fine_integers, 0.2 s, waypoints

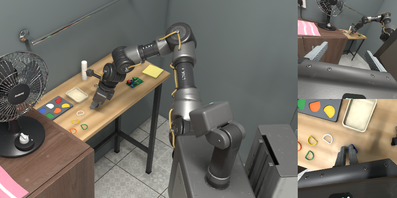R 367 -666 15, 39 -12 -91, -29 -96 0, 11. L 372 81 202, 11 -99 -10, -99 -12 11, 110. Camera 401 718 1252, -14 -74 -65, -99 12 8
36748,-66555,1504,29791,-4462,6408,1082,37199,8140,20236,14186,-11372,11560,11000

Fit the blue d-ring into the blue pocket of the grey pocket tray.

36731,-66568,1296,29807,-4467,6386,0,37240,8102,20257,14190,-11375,11558,11000
